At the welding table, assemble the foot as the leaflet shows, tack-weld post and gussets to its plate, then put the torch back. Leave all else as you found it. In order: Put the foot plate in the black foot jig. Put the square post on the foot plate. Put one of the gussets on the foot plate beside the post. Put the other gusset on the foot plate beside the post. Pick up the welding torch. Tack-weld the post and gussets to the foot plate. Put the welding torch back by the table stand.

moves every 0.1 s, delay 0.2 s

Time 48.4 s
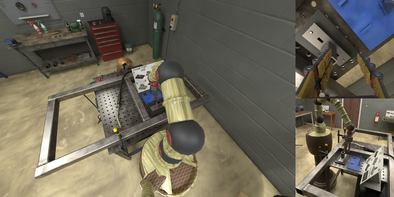C554 R525704406517598507535487593056e524566323

R494502520503532512500
R494502521502533511472
R494503520501533510500
R494504519499533509500
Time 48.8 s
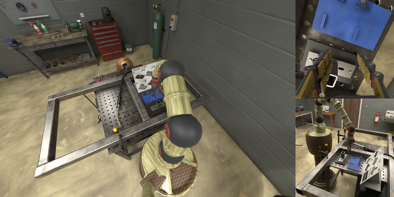C554 R522705415503600507575493566056e526569330

R495504519497534508500
R495504520495534507500
R494505520494533506500
R494505519493533505500
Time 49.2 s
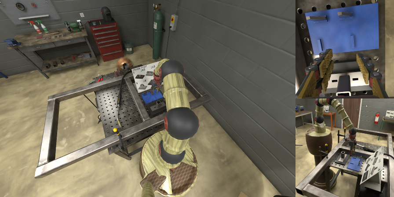C554 R520708424493600503597506523045e528575338

R495505518491533505500
R495506518489533505500
R495507519488532505500
R494507519487532505500
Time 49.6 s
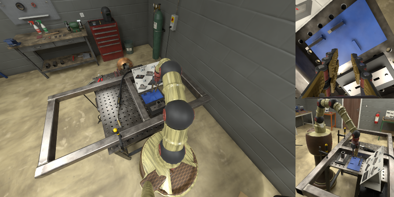C554 R518711432485599495596513474028e530583349

R494506519487532505500
R495506518487532505500
R495506518488531505500
R495506516489529504500
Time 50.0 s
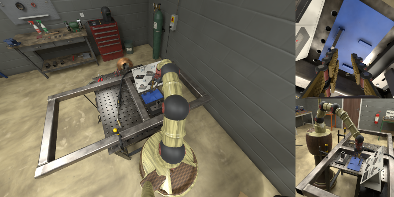C554 R516714440474595485573510432028e532595359

R495504513491524504500
R496502509493518503500
R498500504497510502500
R499499500
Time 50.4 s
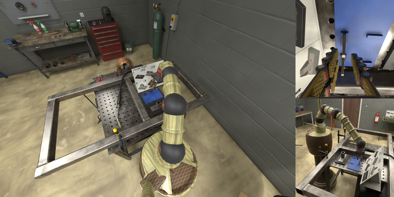C554 R514717446463591482545501411028e535604365

hold
hold
hold
hold
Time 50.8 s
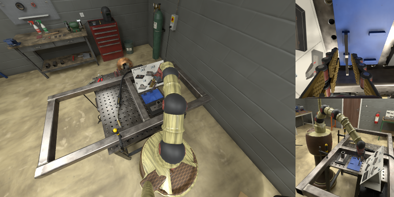C554 R514717447461591483542501409028e536605365

hold
R500498499
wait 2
R499498498
hold
R500503497499500500500
R502511495499500499500
R503518495499500499500
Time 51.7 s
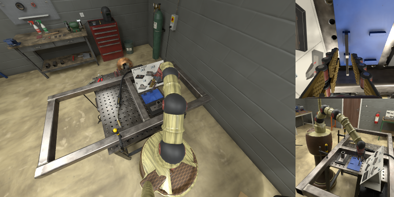C554 R514718447461591483542501409028e536606366

R502520497
R501520498
R500518498
R500512498
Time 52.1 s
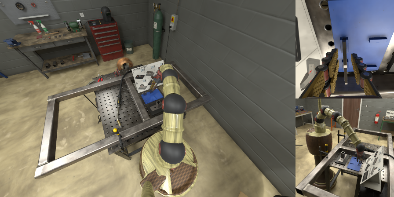C554 R515727446462591482542499409028e536611367

R500505498
R500499498
Re499512502
R499498498500500500472
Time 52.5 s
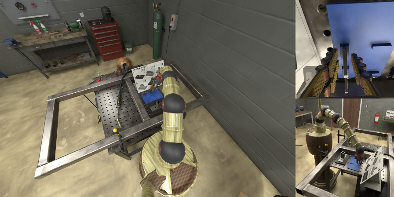C554 R515730446462591482542500409028e536614368

hold
hold
hold
R500498498
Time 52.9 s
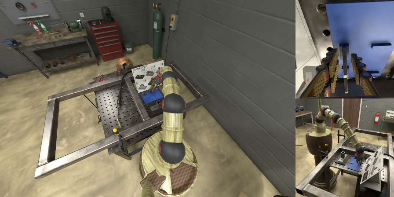C554 R514730446462591482542499409022e536614368

hold
hold
hold
hold
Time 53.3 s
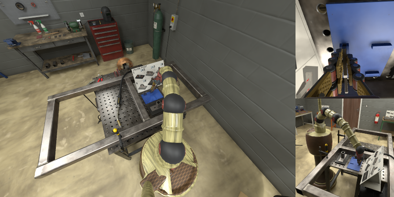C554 R515731446462591482542499409008e536614368

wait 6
R500497498
hold
hold
R499486498
R500475497
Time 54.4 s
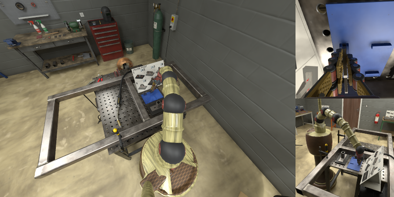C554 R515730446462591482542499409008e536614367

R505468490
R511471480
R519481467
R525491458
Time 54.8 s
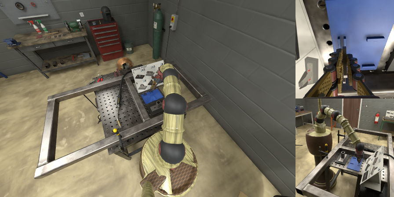C554 R517721442462591482542500409008e537604363

R527497453
R527497454
R527497454
R527497453
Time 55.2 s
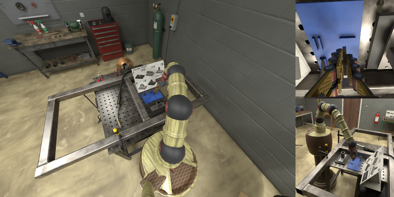C554 R527719425462591483542500409008e542591354

R527497454
R526497455
R522499460
R516501468
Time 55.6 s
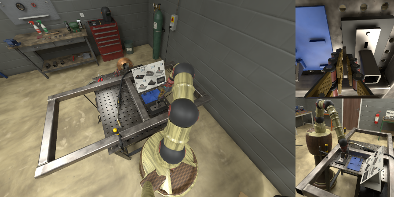C554 R538718407462591483542500409008e548583345

R504506479
R496510489
R494508495
hold
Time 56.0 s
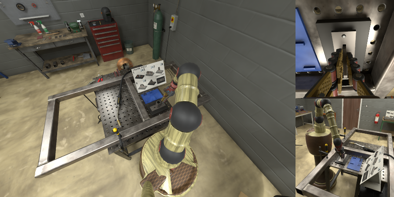C554 R541721398462591482542499409008e549581343

Re499508498
hold
hold
R500500499501500501500
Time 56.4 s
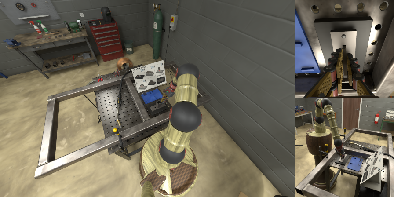C554 R541722397462591482542499409008e549582341

R500503500
R501505499
R501504499501501500500
R500504498
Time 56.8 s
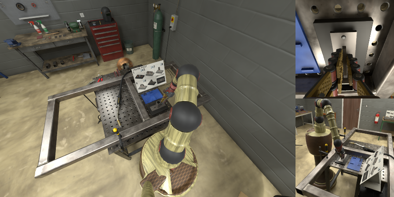C554 R541724398462591482542500409008e550583342

R499504498
R499504498
R500504499
hold
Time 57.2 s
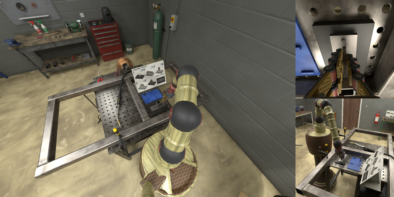C554 R541726398461591483542501409008e550584343

hold
hold
R500500498500500500514
hold
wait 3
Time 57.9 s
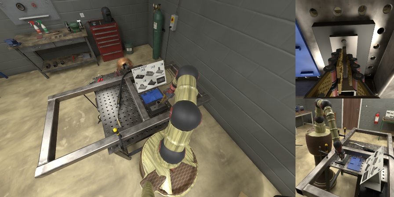C554 R541727398461591483542501409007e550585343

hold
hold
hold
R500492499
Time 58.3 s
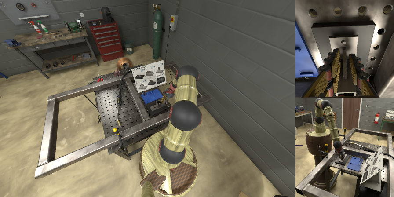C554 R541727398461591483542500409022e550585343

R502481500
R503466502
R501455504
R491460512500499500506
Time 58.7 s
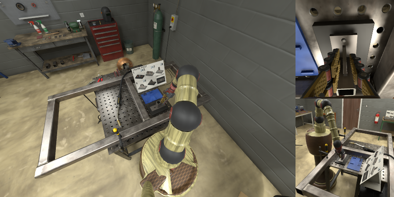C554 R542723398461591483541501409022e550581340

R476477523
R463496531
R458505534
R458507534
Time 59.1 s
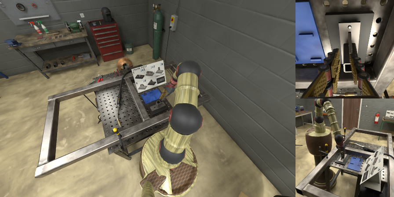C554 R535710406462591483542501409022e545578343

R459507532
R459506531501501500500
R459507531
R459507532
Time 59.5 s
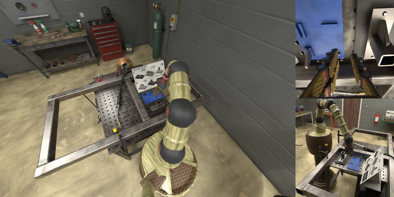C554 R519714419462591482542500409028e537585351

R461507532
R466506528
R473504521
R483502512
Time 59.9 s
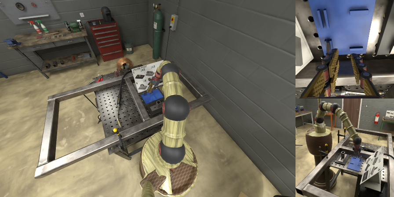C554 R503717433462591482542499409028e529595359

R493499504
hold
hold
hold
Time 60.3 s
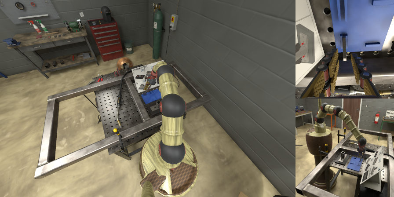C554 R497718437462591482542500409028e527598360

hold
Re499512502
R500499499
R500499499
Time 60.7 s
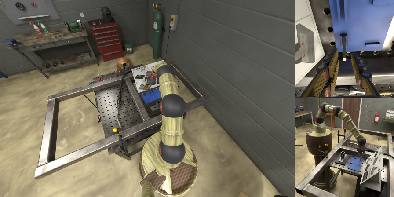C554 R497718438461591483542500409028e527598361

hold
hold
R498505497
R496513496500499500500
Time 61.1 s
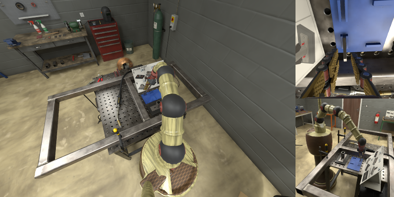C554 R497718438461591483542501409028e527599361

R496519496
R498518499
R500517499
R501514499
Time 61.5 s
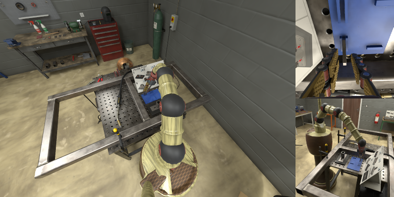C554 R496725437462591482543500409028e526603362

R501508498
hold
hold
R499498498501500500472
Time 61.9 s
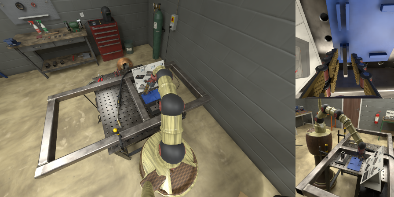C554 R496730437462591482543500409028e526606363

hold
R499499498
hold
hold
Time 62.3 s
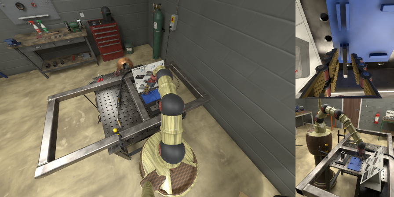C554 R496730437462591483542501409024e526606363

hold
hold
hold
hold
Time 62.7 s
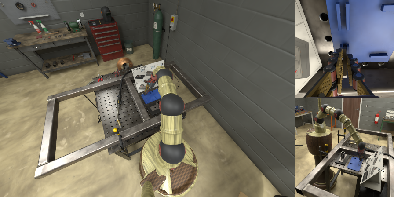C554 R496730437462591483542501409008e526606363

hold
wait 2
R500496498
hold
hold
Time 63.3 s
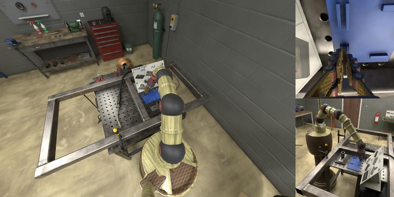C554 R496730437462591483542501409008e526606363

hold
R500486498
R500473497500499499500
R501467493503493498500
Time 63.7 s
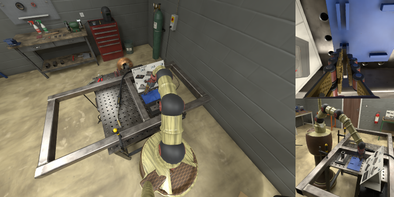C554 R496729437461591483542501409008e526605362

R502472487506485498500
R503482483510476497500
R504490480511471496500
R504496479512469495500
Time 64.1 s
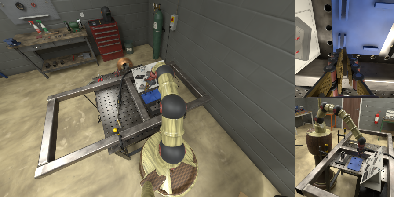C554 R496718433468593484559507420008e525594357

R504496478513469495500
R504495478513469495500
R504494478513469495500
R504495478512468494500
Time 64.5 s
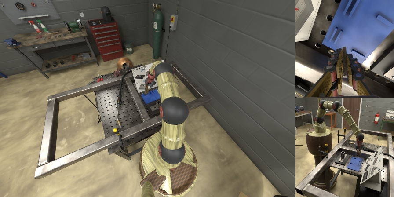C554 R498717425480598491588513455007e522585348

R504496479511468494500
R505496479510468494500
R505497479509468494500
R506497478507468493500
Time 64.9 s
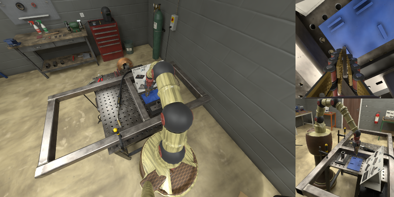C554 R500716417491600501600509501007e519577339

R506497478505467493500
R507497479503467492500
R508498479502467492500
R508499479500468491500
